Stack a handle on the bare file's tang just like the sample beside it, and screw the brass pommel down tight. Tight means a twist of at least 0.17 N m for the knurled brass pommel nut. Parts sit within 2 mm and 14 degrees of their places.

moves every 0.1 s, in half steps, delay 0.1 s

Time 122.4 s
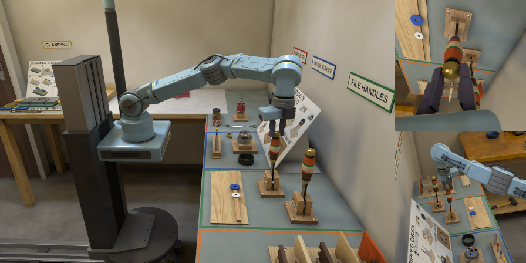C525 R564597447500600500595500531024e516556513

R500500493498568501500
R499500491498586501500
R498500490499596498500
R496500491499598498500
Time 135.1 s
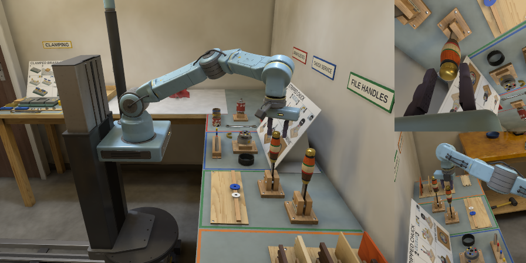C525 R557597448500600500408500538036e516551518

R503500493500452500479
R503500498500476500500
R503500500
hold
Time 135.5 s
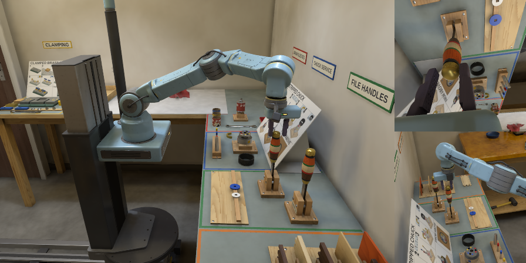C525 R558597447500600500400500501029e515552517

hold
hold
hold
R500500503500520500500
R501500504500542500500
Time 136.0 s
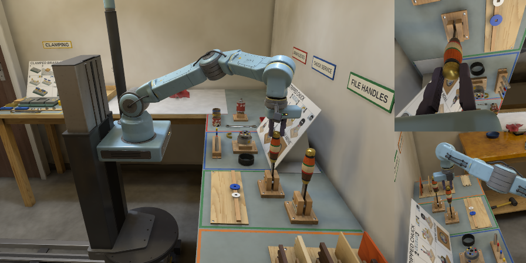C525 R558597447501600500400501500024e515552517

R502500506500568500500
R503500508498586501500
R503500508498574501500
R499500496502464499500
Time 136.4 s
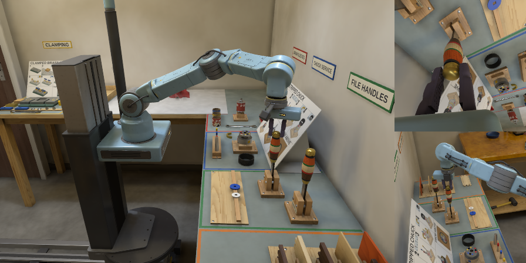C525 R558597448500600500411500545025e515551517

R497500492
hold
hold
hold
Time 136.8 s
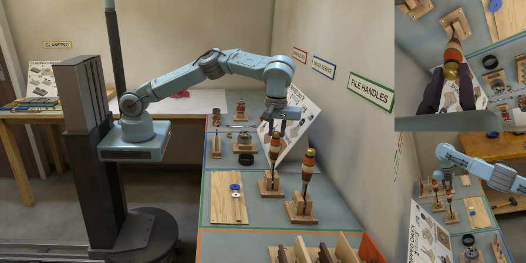C525 R558597447501600500405500531024e515551517

R500500500498500501512
R500500500498496501500
R497500500500482500500
R495498496500462500500
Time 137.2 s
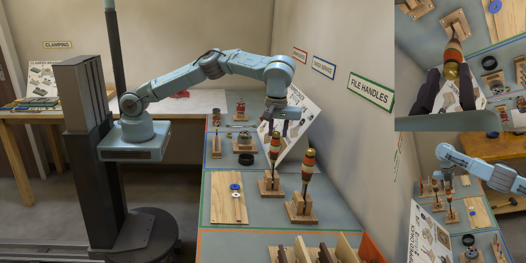C525 R558597447500600500404500528035e515551517

R494496492500434503500
R496496488501412502500e499506488
R500500486501402502500
R502500486501400502500
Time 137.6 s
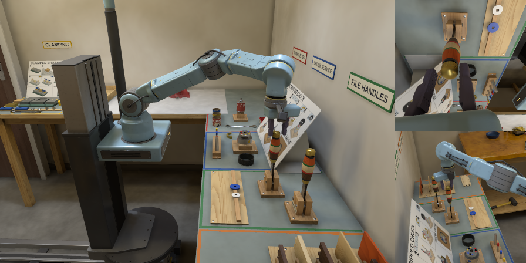C525 R557597445500600499403500475036e515551516

R508500490503398500500
R511500492503394500500
R513500494501408502500
R509500499501434502480
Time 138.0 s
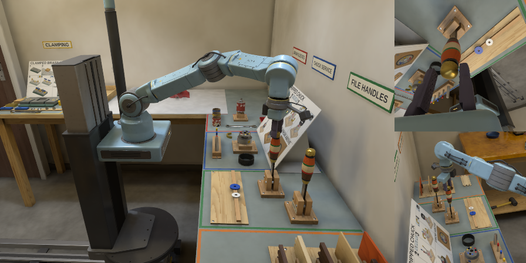C525 R559597443500600499447500415036e514553512

R506502501501462502500
R502500503500486500500
R501500502
hold
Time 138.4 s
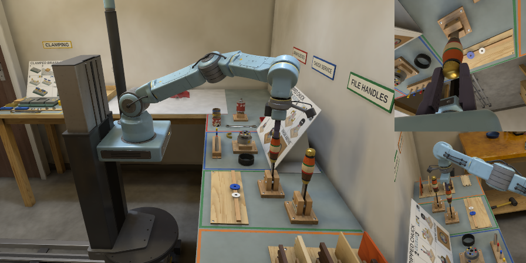C525 R560597444500600499470499405024e514553511

hold
R497500500500520500500
R496500501500542500490
R494500502499570498500
R493500505497592500500e504500517
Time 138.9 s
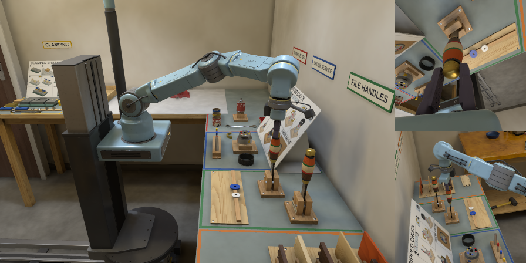C525 R560597444500600500456500410025e514553511

R493500507497600500500e505500518
R494500509497602500500e504496517
R495500511499602498500e501494516
R498500511497600500500e503496515
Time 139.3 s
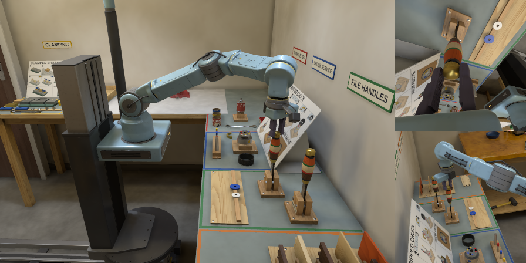C525 R558597445500600500408500462025e515552514

R500500510497600500500e502498513
R502500510499600498500e501498512
R504500509499598498500
R507500510499598498500
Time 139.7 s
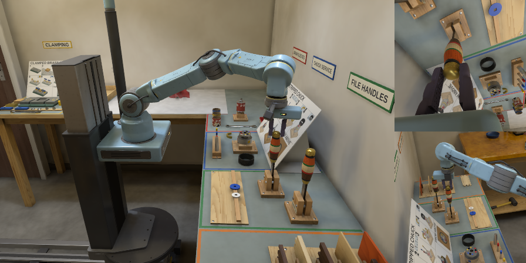C525 R558597447500600500406500535025e515551517

R508500509499598498500
R510500508497596500500
R511500505498594501500
R509500503499582498500
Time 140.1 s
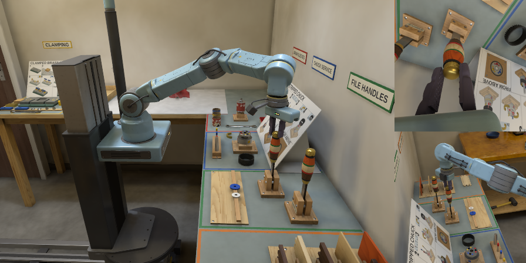C525 R559597449500600499453500588025e515551518

R506500501499562498500
R503500500500538500500
R502500499500516500500
hold
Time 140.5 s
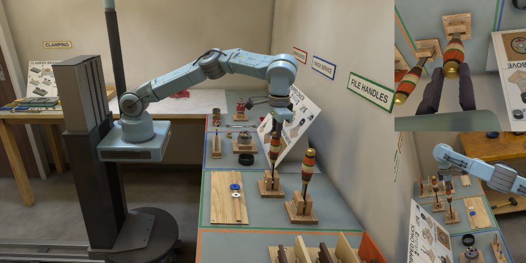C525 R561597450500600500498500600025e515551517

hold
R500500500500500500512
hold
hold
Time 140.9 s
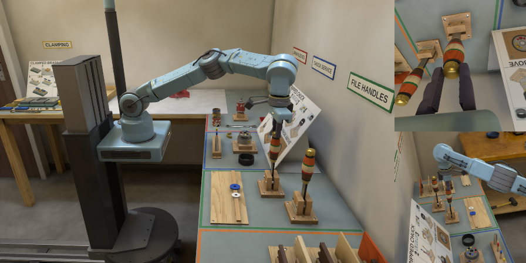C525 R561597450500600500500500600028e515551517

hold
R500500500500496500500
R498500501500482500500
R497500502500462500500
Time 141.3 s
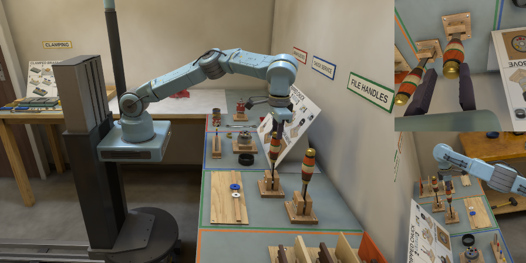C525 R561597450500600500497500600036e515551517

R492502503500438500500e505502514
R488502501501418502500
R486502498501410502500
R488498494501406502500
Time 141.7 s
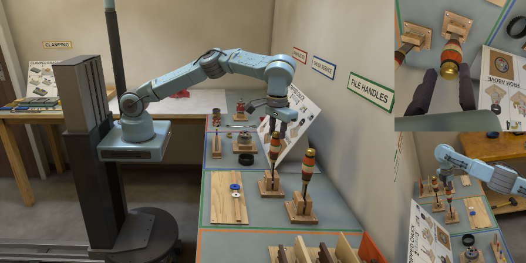C525 R558597450500600500442500581036e516551519

R493500490501406502500
R498500487501406502500
R499500488503424500500
R500500493502450499464e501506492
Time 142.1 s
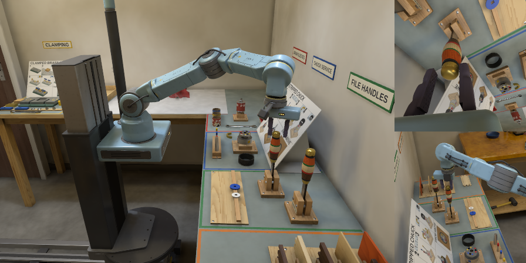C525 R558597448499600499406500534036e515551518

R502500496500474500500
hold
hold
R500500500
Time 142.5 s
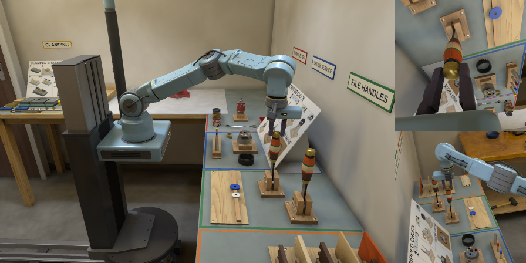C525 R558597447500600499401500517024e515552517

hold
hold
R500500500500500500500
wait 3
R502500499
hold
R504500499
R504500499500502500500
R504500499500504500500
hold
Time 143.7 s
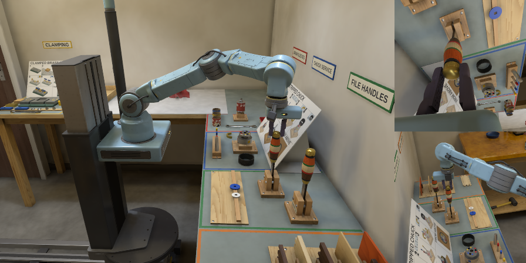C525 R558597447499600500402499518024e515552516

hold
R506500498499502498500
R506500498499504498500
R509500499499510498500
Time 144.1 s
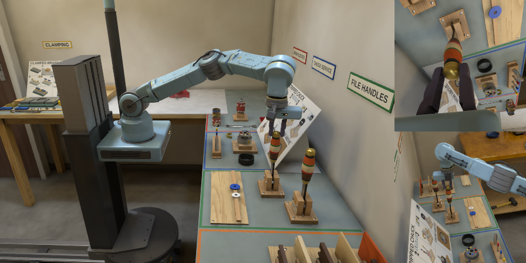C525 R558597447499600500402499519024e515552516

R509500499499514498500
R510500500499518498500
R510500500499522498500
R510500500499524498500
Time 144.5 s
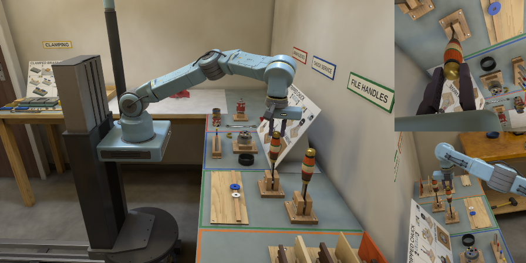C525 R558597447499600500405499530024e515552516

R510500500499522498500
R510500500499516496500
hold
hold
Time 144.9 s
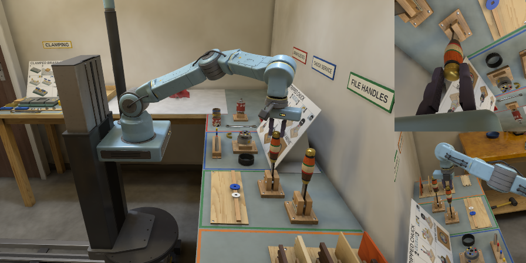C525 R558597447499600500409499542024e515552516

R513500501499508498500
R513500501499514498500
R513500501499512498500
hold
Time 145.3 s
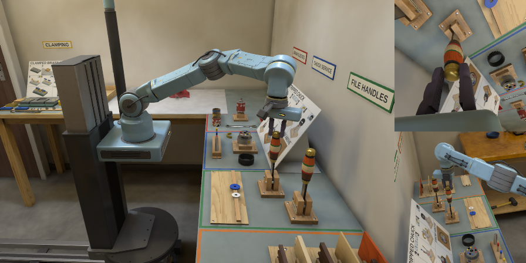C525 R558597447498600500412499547024e515552516

R513500501499502496500
hold
hold
R513500501499508496500
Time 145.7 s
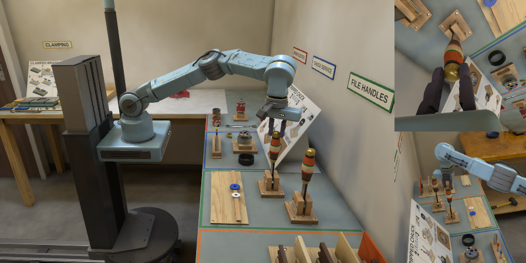C525 R558597447498600500412499548024e515552516

R513500501498514497500
R513500501498512497500
hold
hold
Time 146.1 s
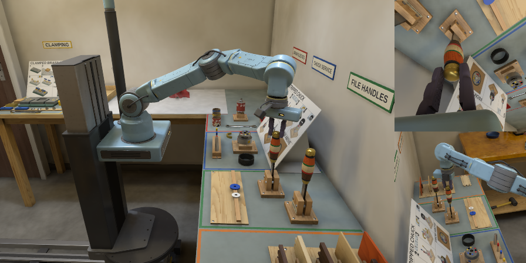C525 R558597448498600499416499554024e515552516

R512500499500508497500
R513500501500514497500
hold
R512500499498506497500
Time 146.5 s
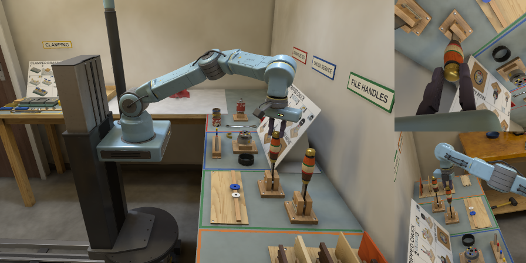C525 R558597448498600500419498559024e515552516

hold
hold
R512500499499508496500
R512500499499514496500
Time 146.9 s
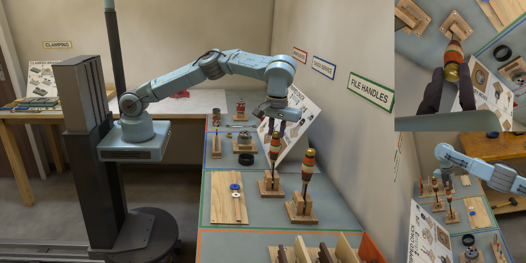C525 R558597448498600500420499561024e515552516

hold
R512500499499504498500
hold
hold
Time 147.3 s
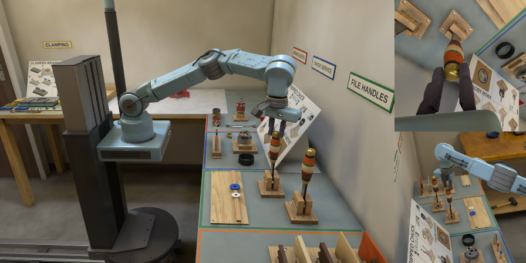C525 R558597448498600500424499565024e515551516

R512500499499504496500
hold
R512500496498504497500
R512500496499502498500
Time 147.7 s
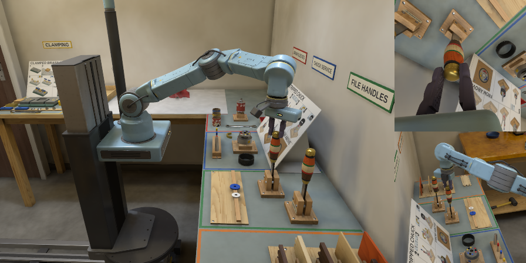C525 R558597448499600500425499567024e515551516

hold
hold
R510500498498502497500
R510500498498504497500
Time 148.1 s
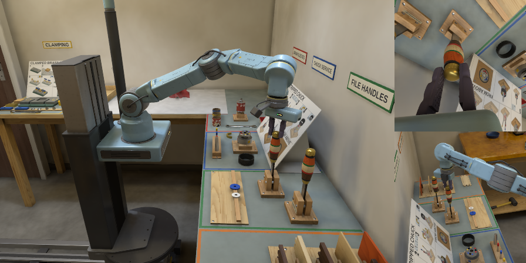C525 R558597448498600500426499567024e515552516

hold
hold
R512500496500504497500
R512500496499506496500
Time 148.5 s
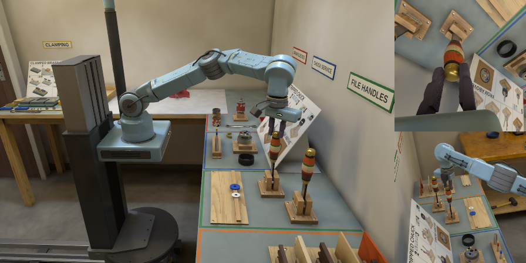C525 R558597448498600500427499568024e515551517

hold
hold
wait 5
R512500496499512498500
R513500498498524497500
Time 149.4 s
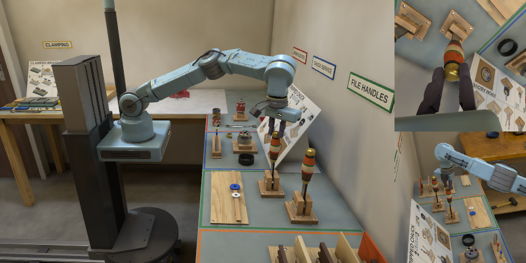C525 R558597448499600500429499571024e515551516

R513500498498532497500
R513500498498536497500
R502502499500498500500
hold
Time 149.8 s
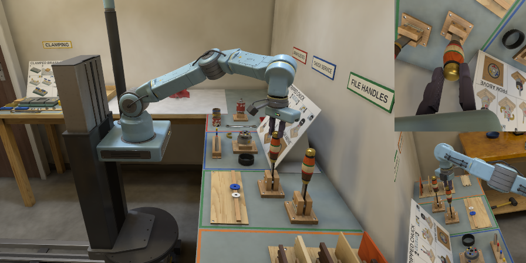C525 R559597449498600500444499583024e515551517

hold
hold
hold
R505502497499500498500
R508502494499504496500
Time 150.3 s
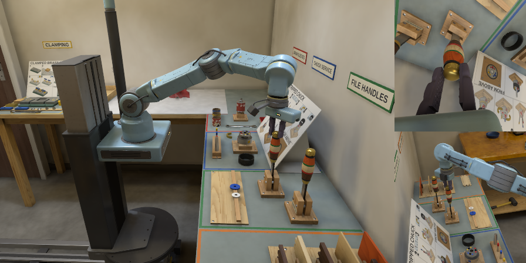C525 R559597449498600500438499579024e515551517

R510502493499510496500
R514502493498518497500
R514502493498528497500
R514502493498536497500
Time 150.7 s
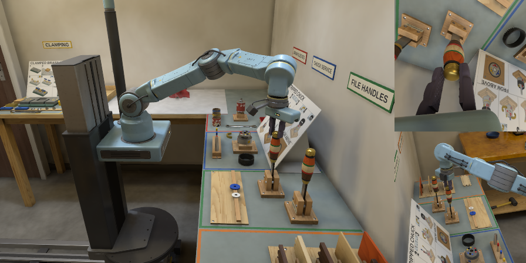C525 R559597449499600501445499584024e515551516

R514502493498540497500
R513502491498540497500
R512502489498540497500
R508502487496538498500
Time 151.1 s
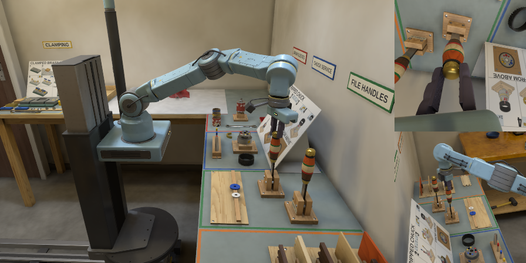C525 R560597450499600501470498595024e515551516

R505502487496532498500
R505502487496528498500
R505502487496522498500
R504502488497514500500
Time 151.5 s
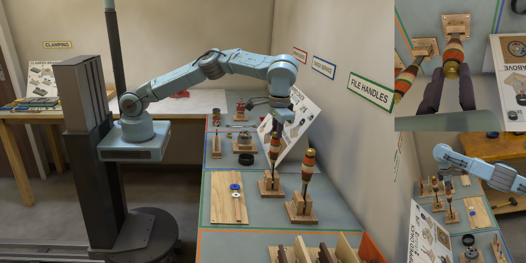C525 R561597450499600501491499600024e515551516

R502502486
hold
hold
R500502497500500500500
hold
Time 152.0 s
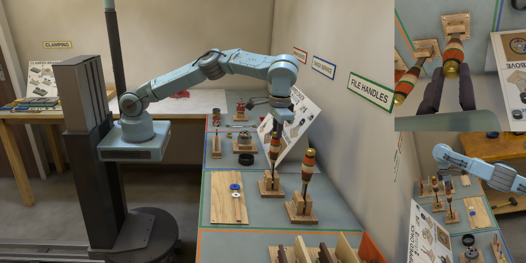C525 R561597450499600501494499600024e515551515

hold
hold
R500500500
hold
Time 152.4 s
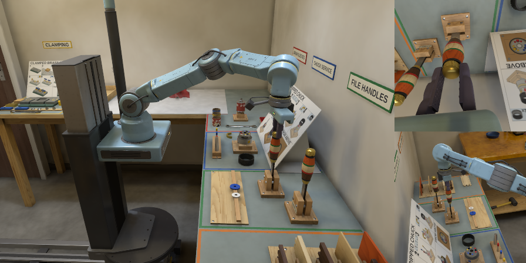C525 R561597450499600501494499600024e515551516

hold
hold
R500500500500500500518
hold
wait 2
